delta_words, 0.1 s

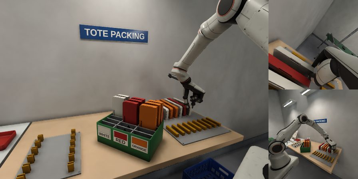R 394 327 867, 1 100 1, 94 -1 35, 5, tips 21 46 176, 23 84 178, 9 62 100, -14 57 89, -30 56 80. Base. Camera 395, 0 24 97, 100 -2 0

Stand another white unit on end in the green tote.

R up 15 away 1 tipaway 1 close 5t501505499i501495499m500500496r500501496l501500497 B500500500
